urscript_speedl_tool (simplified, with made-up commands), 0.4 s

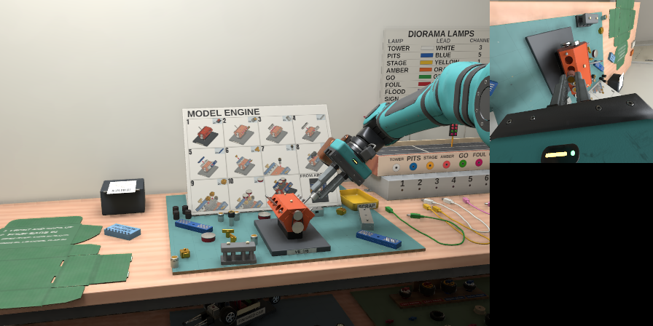R 176 344 1082, -71 69 -14, -68 -72 -13, 15. Camera 473, 0 24 97, 100 1 0

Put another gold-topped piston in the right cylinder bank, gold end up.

speedl(in_tool([0.000, 0.000, 0.016, 0.00, 0.00, 0.00]), a=5)
rq_move(236)
